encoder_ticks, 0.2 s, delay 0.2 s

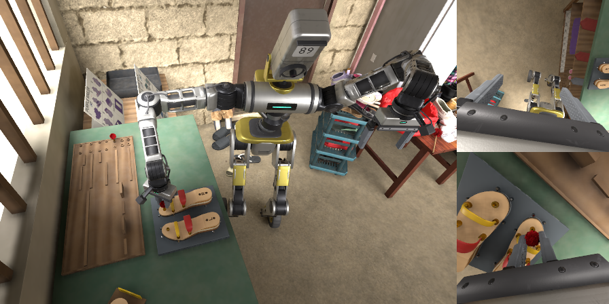R joints 89 81 -101 97 -90 80 40, 382 -456 860, -4 1 -100, -42 -91 1, 24. L joints 155 33 -131 80 139 -103 33, 412 231 1229, 0 0 -100, 0 -100 0, 110. Torso joints 379. Base. Camera 983 -289 1787, -69 7 -72, 4 100 6
3060,2975,901,3149,1020,2963,2504,24,3807,2423,560,2959,3625,879,2425,110,379,0,0,2048

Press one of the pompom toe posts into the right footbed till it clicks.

3058,2974,900,3148,1018,2960,2504,35,3807,2423,560,2960,3625,879,2425,110,379,0,0,2048
